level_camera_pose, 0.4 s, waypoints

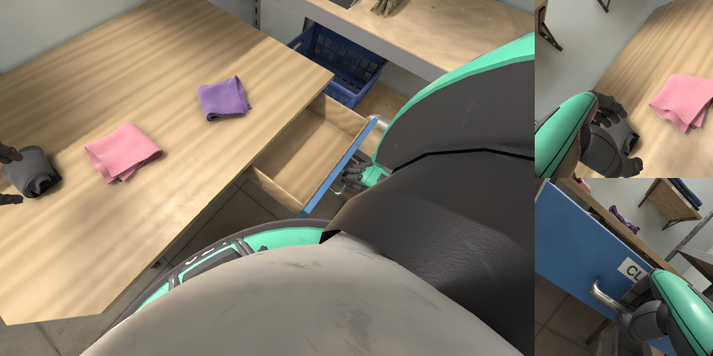R 289 600 245, -39 87 32, -68 -50 53, 0, tips 15 42 122, 19 56 124, 4 56 124, -12 58 122, -28 59 109. L -421 341 136, -5 99 14, 35 15 -93, 62, tips 15 -9 125, 21 -86 126, 4 -86 126, -13 -86 122, -28 -88 109. Base. Head -30 62. Camera 1295, 5 92 39, 100 -5 0
R572650311461587532432450553000t500500500i500500500m500500500r500500500l500500500 L395585284495599514535515407062t500500500i500500500m500500500r500500500l500500500 B500500500 E500500

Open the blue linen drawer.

R574650310461587532432450554000t503526487i501486495m500494497r501495498l500499500 Lt500499500 E501499
